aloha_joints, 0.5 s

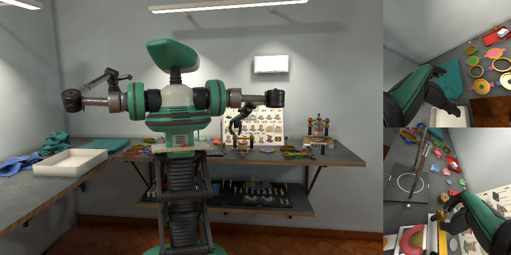R joints 99 110 -105 117 109 -51 -44, 357 -412 119, -1 0 -100, 76 65 -1, 33, tips 15 23 125, 24 71 126, 6 71 125, -10 40 62, -22 39 56. L joints 85 94 -51 130 87 -82 37, 398 332 336, 0 1 -100, -100 -1 0, 96, tips 15 12 123, 21 -106 124, 4 -106 125, -13 -107 122, -28 -104 102. Torso joints 265. Base. Camera -1461 141 523, 97 -14 -19, -15 -99 -3
[1.490, 1.648, -0.885, 2.264, 1.514, -1.439, 0.642, 1.00, 0.015, 0.012, 0.123, 0.021, -0.106, 0.124, 0.004, -0.106, 0.125, -0.013, -0.107, 0.122, -0.028, -0.104, 0.102, 1.734, 1.926, -1.829, 2.044, 1.897, -0.896, -0.765, 0.34, 0.015, 0.023, 0.125, 0.024, 0.071, 0.126, 0.006, 0.071, 0.125, -0.010, 0.040, 0.062, -0.022, 0.039, 0.056, 0.265, 0.000, 0.000, 0.000]

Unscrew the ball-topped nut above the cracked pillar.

[1.492, 1.648, -0.883, 2.264, 1.515, -1.441, 0.642, 1.00, 0.015, 0.012, 0.123, 0.021, -0.106, 0.124, 0.004, -0.106, 0.125, -0.013, -0.107, 0.122, -0.028, -0.104, 0.102, 1.662, 1.997, -1.848, 2.339, 0.988, -0.812, 0.660, 0.34, 0.015, 0.023, 0.125, 0.023, 0.070, 0.126, 0.006, 0.071, 0.125, -0.010, 0.040, 0.066, -0.021, 0.039, 0.060, 0.265, 0.000, 0.000, 0.000]
